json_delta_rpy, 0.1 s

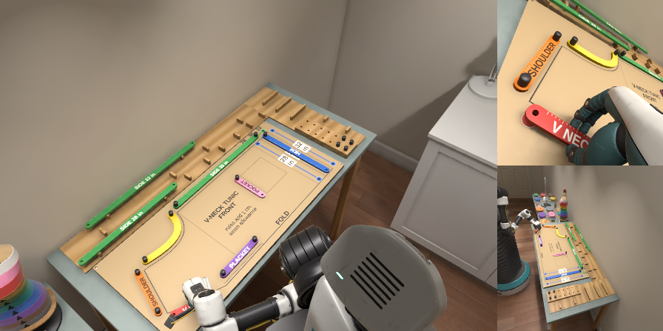R 244 -373 28, 1 -3 -100, 11 -99 3, 19, tips 15 29 124, 24 63 125, 6 63 125, -10 43 56, -22 42 51. Base. Camera 282 182 1248, -24 -62 -75, -94 35 0

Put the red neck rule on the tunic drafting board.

{"arm": {"position": {"x": 0.2, "y": 0.0, "z": -2.6}, "grip": 0.04}}
